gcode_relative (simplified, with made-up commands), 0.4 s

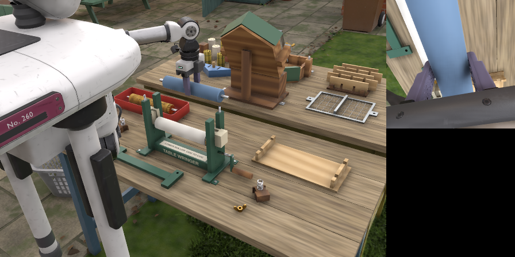R 769 76 1045, 1 0 -100, 100 -5 1, 47. Base. Camera -217 -623 1636, 69 49 -53, 55 -83 -6

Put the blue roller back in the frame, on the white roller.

G91 G1 X-59.8 Y4.8 Z14.8 A0.0 B0.0 C0.0 S37.1
